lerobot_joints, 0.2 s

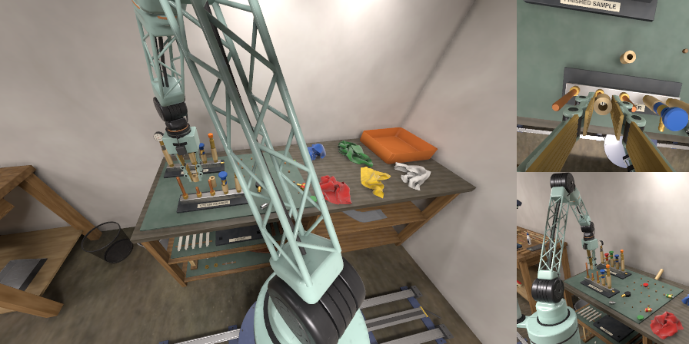R joints 6 30 116 -1 34 32, 692 -71 196, 0 -1 -100, -59 -81 1, 30. Torso joints 149. Base. Head -45 41. Camera 39 151 766, 53 -53 -66, -71 -70 0
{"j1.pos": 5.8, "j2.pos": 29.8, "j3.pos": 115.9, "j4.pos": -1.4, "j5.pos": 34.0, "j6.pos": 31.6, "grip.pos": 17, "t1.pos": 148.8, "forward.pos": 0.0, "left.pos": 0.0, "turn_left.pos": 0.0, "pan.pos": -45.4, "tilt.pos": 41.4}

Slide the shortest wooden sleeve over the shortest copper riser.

{"j1.pos": 5.3, "j2.pos": 30.5, "j3.pos": 116.6, "j4.pos": 0.0, "j5.pos": 32.8, "j6.pos": 30.9, "grip.pos": 0, "t1.pos": 148.8, "forward.pos": -0.1, "left.pos": 0.0, "turn_left.pos": 0.0, "pan.pos": -45.3, "tilt.pos": 41.4}
